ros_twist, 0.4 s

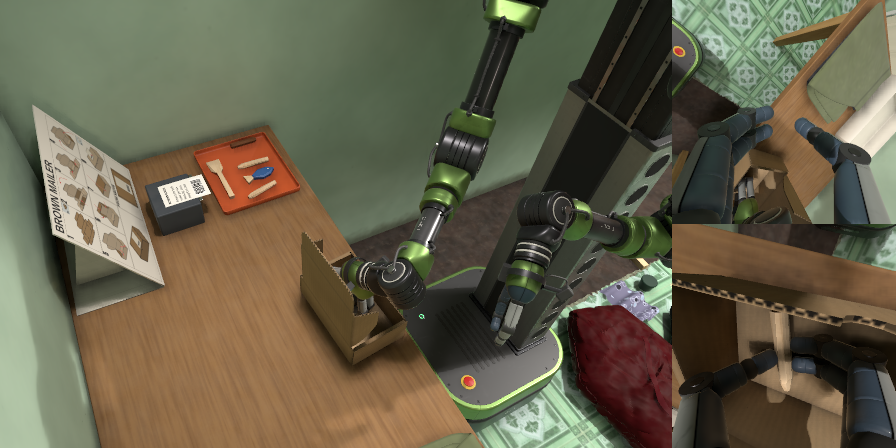R 555 -27 9, 10 -28 -95, -32 90 -30, 11, tips 0 -14 128, 12 14 131, -12 14 131. L 386 257 176, 32 27 -91, 69 58 42, 23, tips 0 21 146, 12 -20 147, -12 -20 147. Base. Camera 915 513 1019, -34 -56 -76, -88 46 5

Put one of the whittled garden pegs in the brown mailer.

right_twist: {linear: {x: 0.000, y: 0.000, z: 0.000}, angular: {x: 0.00, y: 0.00, z: 0.00}}
right_gripper: {position: 0.020}
right_thumb: {thumb_x: 0.000, thumb_y: -0.018, thumb_z: 0.006}
right_index: {index_x: 0.000, index_y: 0.019, index_z: 0.003}
right_middle: {middle_x: 0.000, middle_y: 0.019, middle_z: 0.003}
left_twist: {linear: {x: 0.000, y: 0.000, z: 0.000}, angular: {x: 0.00, y: 0.00, z: 0.00}}
left_gripper: {position: 0.023}
left_thumb: {thumb_x: 0.000, thumb_y: 0.000, thumb_z: 0.000}
left_index: {index_x: 0.000, index_y: 0.000, index_z: 0.000}
left_middle: {middle_x: 0.000, middle_y: 0.000, middle_z: 0.000}
cmd_vel: {linear: {x: 0.000, y: 0.000}, angular: {z: 0.000}}
